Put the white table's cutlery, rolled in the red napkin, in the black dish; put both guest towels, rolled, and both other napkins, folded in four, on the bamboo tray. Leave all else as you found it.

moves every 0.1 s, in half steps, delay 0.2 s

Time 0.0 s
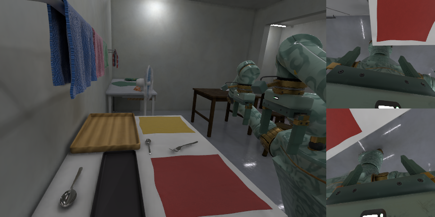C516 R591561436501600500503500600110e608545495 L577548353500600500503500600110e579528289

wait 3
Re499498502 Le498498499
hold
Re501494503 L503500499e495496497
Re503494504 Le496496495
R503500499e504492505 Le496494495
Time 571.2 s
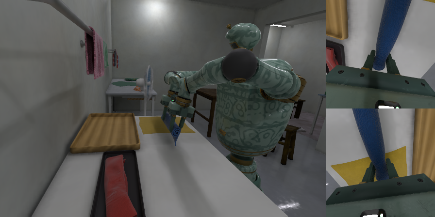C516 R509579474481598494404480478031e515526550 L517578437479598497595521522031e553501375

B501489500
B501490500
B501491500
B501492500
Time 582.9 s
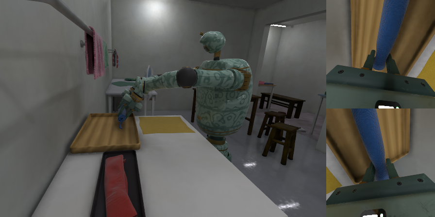C516 R435582521445582485420443482031e496537595 L444582484444582489580557518031e527518443

R514520503502500488500 L514518503503500490500
R519518503503500486500 L516520504503500486500
R518516505504500484500 L518518505503500481500
R514514503503500486500 L516514504503500486500
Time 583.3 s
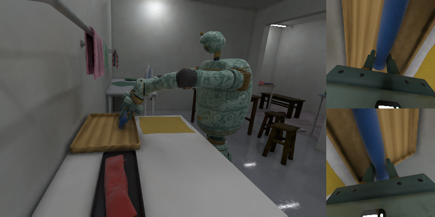C516 R438587521451586487416449481031e496538594 L446586484449586491584552519031e526519443

R511510501501500489500 L510508503503500490500
R506504501501500494500 L506504501501500494500
hold
hold
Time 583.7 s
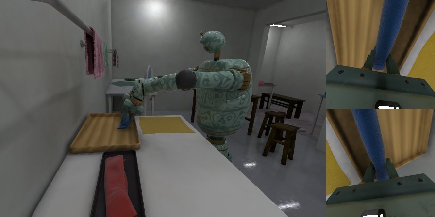C516 R441590522459590489412457480031e496538593 L449589485458590493588543520031e526520444

hold
R504502502501500494500 L503502499501500494500
R508506502503500486500 L507504499502500488500
R511508501504500480500 L511508501504498480500
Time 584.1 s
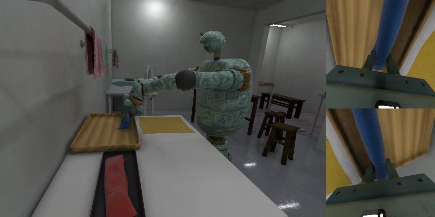C516 R441590522461591489411459480031e496538592 L449590485460591493589540520031e526520445

R513510500505500473500 L515510501505498473500
R514510503507500470500 L517510502507500470500
R515510501506500472500 L515510501506500472500
R512506502506500476500 L514508503506500476500
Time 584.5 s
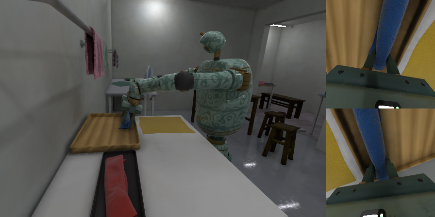C516 R443592522479597493405478478031e496537586 L452592485478597497595523522031e524523449

R510504503504500484500 L511504504502500483500
R506502501502500492500 L506500501500500491500
L504500502
hold
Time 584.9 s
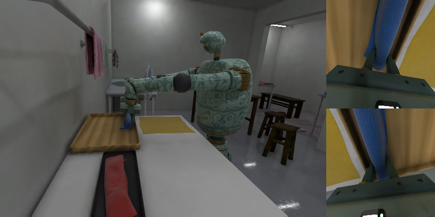C516 R445594523492600496403491477031e497536580 L454593486491600499597509522031e523525454

R502498501
hold
hold
R502500501500502496500 L503500499502500496500
R504500500502502492500 L504500500502500492500
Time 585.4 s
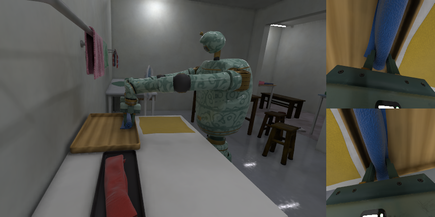C516 R445594523492600496403491477031e497536581 L454593486491600499597509522031e523525454

hold
L502498501501500498500
hold
hold
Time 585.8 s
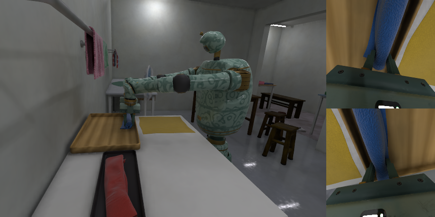C516 R446594523495600497403495478031e497536578 L454593486494600500597505522031e523525456

R500500500500500500512 L500500500500500500512
R497498501 L498500499
hold
L500498500
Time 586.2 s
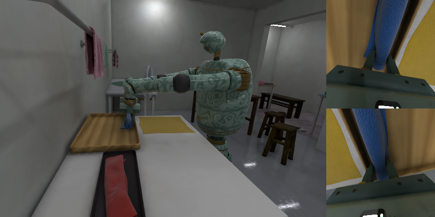C516 R446594523495600497403495478043e497536578 L454593486495600501597505522043e522526456

R500498500 L500498500
hold
L500498500
hold
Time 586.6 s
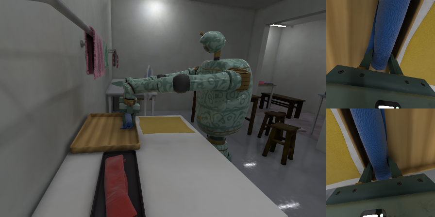C516 R445593523495600497403495478043e497536578 L454593486495600501597505522043e522526457

R500498500500500500513 L500498500500500500513
R498496499 L498494499499500502500
R498490499499500502500 L497490501498500504500
R498482499499498506500 L496482498499500506500
R496478500498500508500 L498478499499500506500
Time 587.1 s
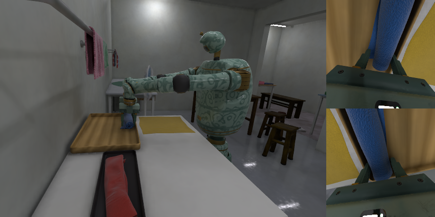C516 R445593522495600497403495478056e497535578 L453593486494600500597506522056e522525457

R497476501498500508500 L500476500499500506500
R502476501498500508500 L502476501498500508500
R504476500499500506500 L504476502498500508500e502476483
R506476501499500506500 L506476501499500506500e504474484
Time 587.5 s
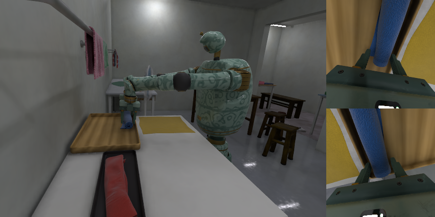C516 R444588522489599496403489478056e496534582 L453588485489599499597511522056e523522453

R508476502499500506500 L506476501499500506500
R508476502499500506500 L506478501499500506500
R508478502499500506500 L506478501499500506500
R506478501499500506500 L506478501499500506500
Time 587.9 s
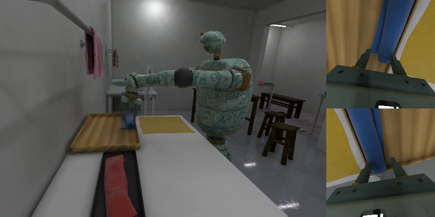C516 R445583523485599495404484478056e495532586 L454583486484599498596516522056e524517449

R506482501498500504500 L506480501
R504486502498500504500 L504486500499500502500
R502492501 L502492501
hold
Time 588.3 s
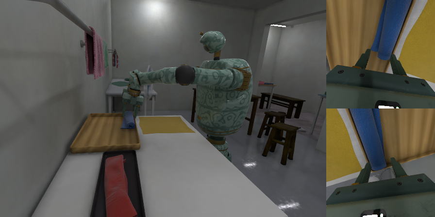C516 R446579523481598494404480478056e495531589 L455579486480598497596520522056e525514447

hold
R508500502501500498493 L510500494501500498493
R518500505502500496500 L522500489502500496500
R527500508502500492500 L532500483501500494493
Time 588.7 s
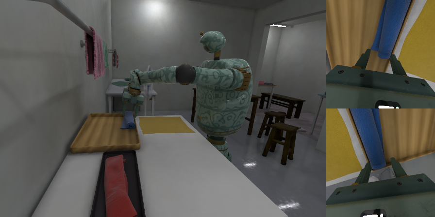C516 R447579523480598493405479478056e495531589 L455579486480598497596520522052e525514446

R534500509501500489493 L540500476502500492500
R534500512501500489500 L543500476503500490493
R537500511503500490493 L543502476502500488500
R537502511503500490500 L541504479502500488495
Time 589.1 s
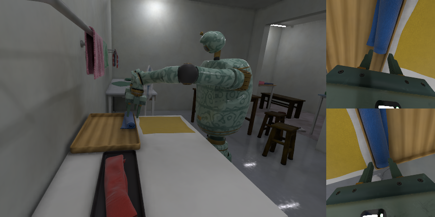C516 R452579525486599495404485478042e495530592 L462579482485599499596515522035e529513439

R535508510502500488495 L542508482502500488500
R535516510503500486500 L541514488502500488500
R535522508503500486500 L536522497503500486500
R530530507502500488500 L530530500503500486500
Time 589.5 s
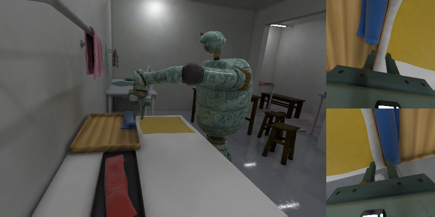C516 R460581527494600497403493478030e495531595 L471580477493600500597506522030e532513433

R526536507501500489500 L523536504501500489500
R518540505502500492500 L516540504501500494500
R511542501 L510542503
R506538501 L504538500
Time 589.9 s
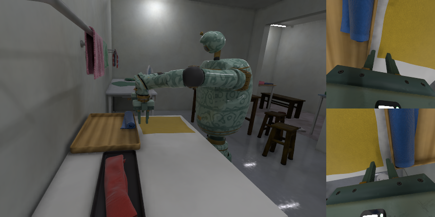C516 R466588529503600498402502478030e496535595 L477587477502600502597498522030e532517433

R504532502 L504532500e498512504
R502522501 L502522501500500500500
R500514500 L502514501
R500508500 L503508499
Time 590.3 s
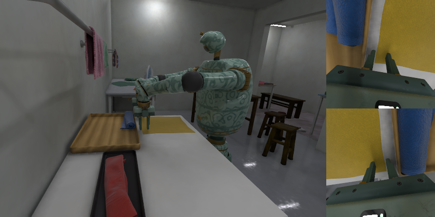C516 R467596529504600499403504478030e497539595 L478595478503600502597497522030e531521434

R501506498 L500504500
L500504500
hold
hold
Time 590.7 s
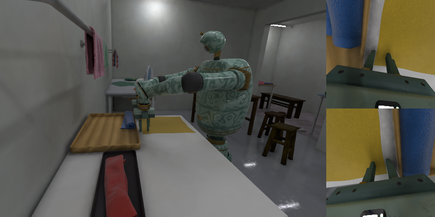C516 R467597529503600499402503478030e497540595 L478597478503600502597497522030e531521434

R502502501500500500497 L500504500501500498497
hold
R500502500501500498497 L502504501500500500497
hold
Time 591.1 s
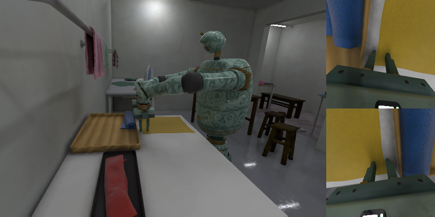C516 R467598529503600499402503478028e497540595 L478597478503600502597497522027e531521434

R500502500500500500497 L502504501501500498497
hold
R502502501498500499497 L503504499501500498497
hold
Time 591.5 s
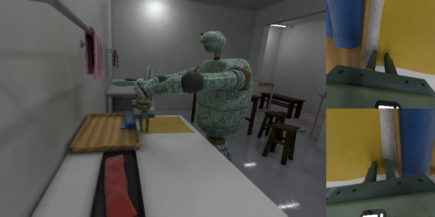C516 R467598529504600499402503478022e497539595 L477597478503600502597497522022e531521434

R500502500500500500497 L504504500500500500497
hold
R500502500500500500497 L502504501501500498497
L500504500
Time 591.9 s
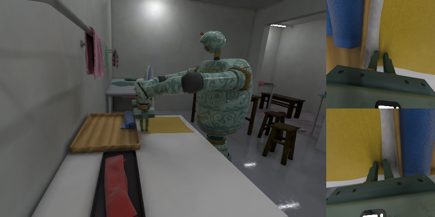C516 R467598529504600499403504478016e497540595 L478597478502600502597497522016e531521434

R500502500500500500497 L500504500500500500497
hold
R500502500500500500497 L500504500500500500497
hold
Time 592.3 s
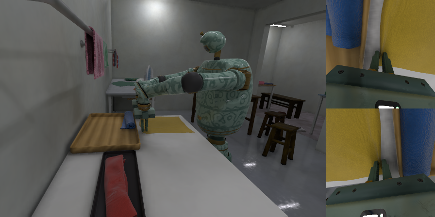C516 R467597529504600499403504478010e497540595 L478597478503600502597497522011e531521434

R500502500500500500497 L498504499500500500497
hold
L501504498
hold
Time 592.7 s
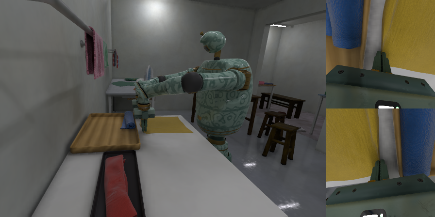C516 R467597529504600499403504478002e497540595 L478597478503600502597497522002e531521434

hold
R500502500500500500508 L501504498500500500508
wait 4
R504494502 L504496500
R508484502 L509486500501500498500
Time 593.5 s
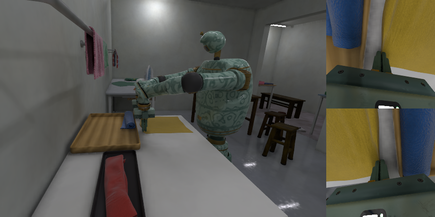C516 R467597529504600499403504478002e497540595 L478597478503600502597497522002e531521434

R516472504501500498500 L517472502502500496500
R522464505502500496500 L524464506500500496500
R529464505500500496500 L528464506500500496500
R531466506500500496500 L529466505500500496500
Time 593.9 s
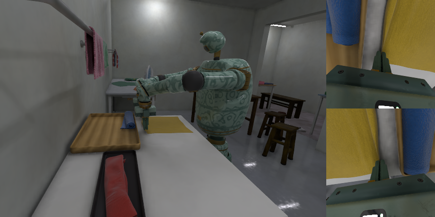C516 R470592530505600500403505478002e496536597 L481592478505600503597495522002e532518432

R531468506500500496500 L531468506502500496500
R531468506502500496500 L533468507502500496500
R533468507502500496500 L533468507500500496500
R532468504500500496500 L533468507500500496500
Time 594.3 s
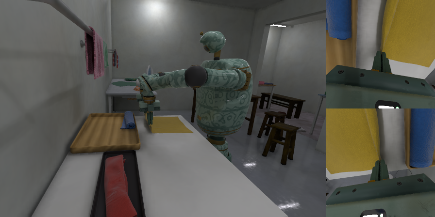C516 R477585531508600500403507478002e496532600 L488585480507600504597492522002e535513429

R534470505500500496500 L533470507
R536472506 L535472508501500498500
R537476507501500498500 L536474508
R537478507 L537476507
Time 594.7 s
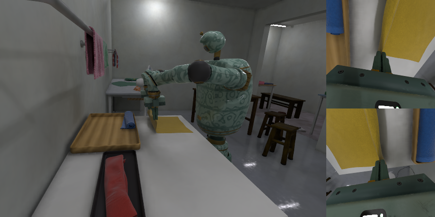C516 R484579532510600500403510478002e495527603 L495578481509600504597490522002e537508426

R539478508 L539478508
R539478508 L539480508
R539484508 L539484508
R539490508 L539490508
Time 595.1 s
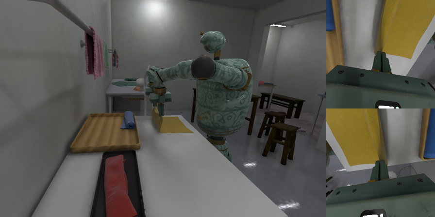C516 R492574534510599501403510478002e495523606 L503574483509600504597490522002e540504423

R540500506499500502500 L539500508500500500500
R540508506 L541508509
R541512509499500502500 L541512509499500502500
R541512509499500502500 L541512509e506496494
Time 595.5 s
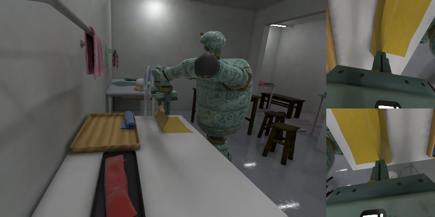C516 R501574536509600500403509478002e496522608 L512574484509600504597491522002e543503421

R539514508499500502500 L539514508501500503500e507494495
R536516506501500503500 L536516506500500504500e506502494
R534518505 L533518507
R531524506499500502500 L531522506499500502500
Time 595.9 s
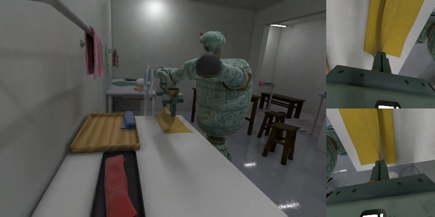C516 R509577537507600500403507478002e496523610 L520577486506600503597494522002e544502420

R525520504498500504500 L527520505499500502500
R527522505 L527522505498500504500
R528522504498498504500 L527522505500500504500
R526522503 L527522505
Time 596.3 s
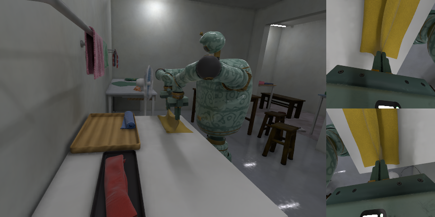C516 R515582539505600499402505478002e496527610 L526582487504600502597496522002e543505420

R525522504501500503500 L525522504501500503500
R525522504500500504500 L525522504498500504500
R523520504 L523520504498500504500
R520518504498500504500 L520518504
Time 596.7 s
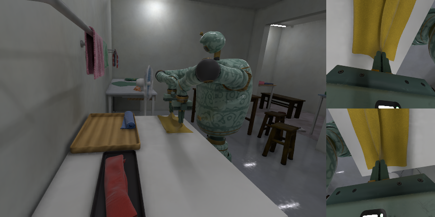C516 R520587540502600499403502478002e497530609 L531587488501600502597498522002e543508420

R519518503 L519518503500500504500
R520516502500500504500 L519518503
R519516503500500504500 L519516503500500504500
R519516503498500504500 L519516503498500504500
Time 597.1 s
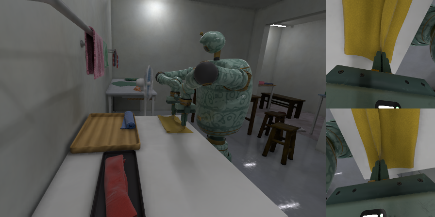C516 R525591540499600498403499478002e497533608 L535591489499600502597501522002e542511420

R514514503e505518498 L516514504498500504500
R511510501501500503500e502516496 L511510504
R506506501e500508496
L503500499
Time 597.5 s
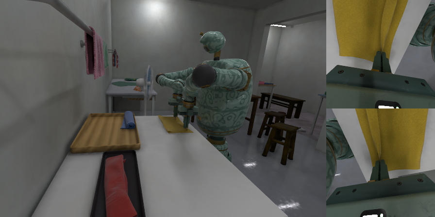C516 R528595541497600497403497478002e498536608 L538594490496600501597503522002e540513422

hold
hold
R504500500499500497500 L504502500501500498500
R508502502 L508504502
R505502503501500498500 L506502501501500498500
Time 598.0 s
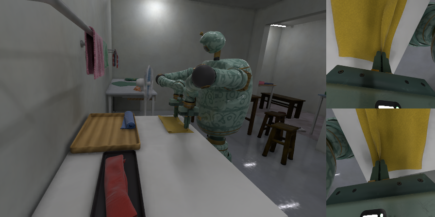C516 R528595541497600498403497478002e498537607 L539594490496600501597503522002e540514421

hold
hold
hold
R506498501499500497524 L504498500499500497524
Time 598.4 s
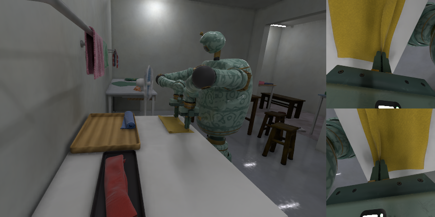C516 R529595541499600498403498478002e498537608 L540595490498600502597502522002e540514421

R511498501501500494500 L508496502501500494500
R514496503502500492500 L513496505502500492500
R516494504503500490500 L516494504503500490500
R516492504502500488500 L519492503502500488500
